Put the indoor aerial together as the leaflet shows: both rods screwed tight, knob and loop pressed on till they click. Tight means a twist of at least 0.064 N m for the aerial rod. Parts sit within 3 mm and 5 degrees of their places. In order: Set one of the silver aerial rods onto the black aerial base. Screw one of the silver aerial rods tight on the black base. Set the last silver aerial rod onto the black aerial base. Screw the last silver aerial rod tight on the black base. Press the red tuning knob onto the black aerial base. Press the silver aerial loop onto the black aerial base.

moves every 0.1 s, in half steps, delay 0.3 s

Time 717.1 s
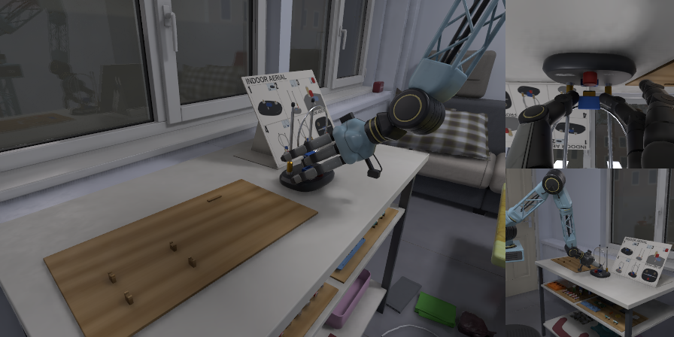C522 R543569437440558556431497428035t500469676i530595677m500527678r470595677e629423388

R498512498498500500500
R500510498
R500506500
hold
hold
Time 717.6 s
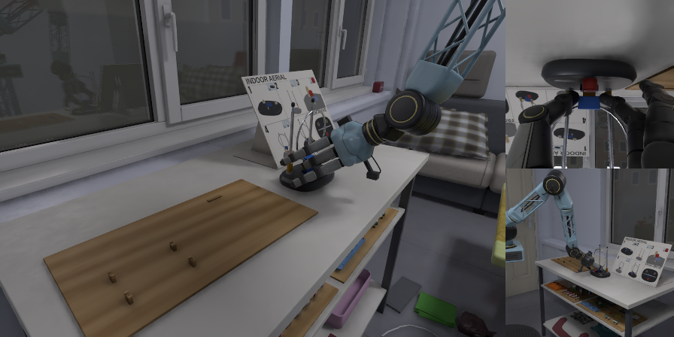C522 R542572437441560554431497428035t500469676i530595677m500527678r470595677e629425389

hold
Rt500504499m500494499
R500500500t500499500m500499500
R498500502m500501500
R495498505t500499500
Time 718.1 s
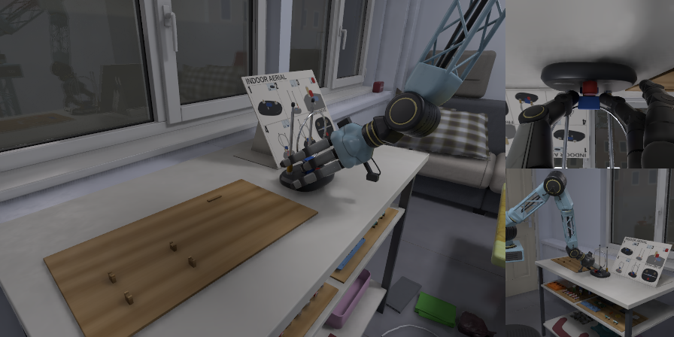C522 R542573437441560554431496428035t500469676i530595677m500527678r470595677e629426390

R493498505t500499500m500501500
R493498505t500499500
Rt500496500m500503500
hold
Rt500498500i500504498r500504498
